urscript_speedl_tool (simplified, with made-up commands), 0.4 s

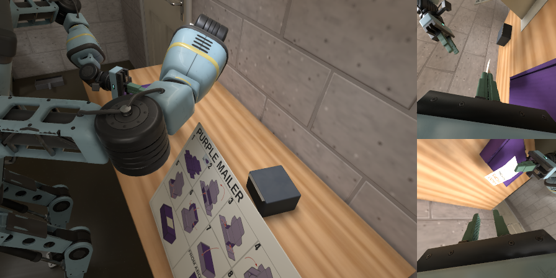R -20 375 729, -15 72 68, -96 -26 6, 30. L -190 507 785, 94 5 -34, -7 100 -3, 0. Base. Camera 677, 4 67 74, 100 -6 0

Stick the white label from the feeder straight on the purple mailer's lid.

right: speedl(in_tool([0.000, 0.000, 0.000, 0.00, 0.00, 0.00]), a=5)
right: rq_move(186)
left: speedl(in_tool([0.000, 0.000, 0.000, 0.00, 0.00, 0.00]), a=5)
left: rq_move(254)
set_base([-0.036, 0.087, 0.043])
